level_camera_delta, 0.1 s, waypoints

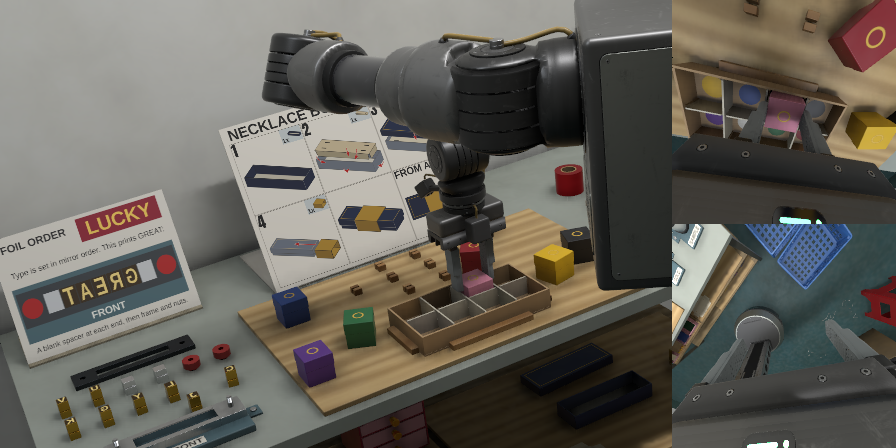R 820 452 1356, 0 100 0, 99 0 -15, 110. L 91 775 1459, 0 100 0, 91 0 42, 44. Base. Camera 832, -6 41 91, 99 16 0

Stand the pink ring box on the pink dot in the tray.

R500500500 L500500500500500500518 B500500499
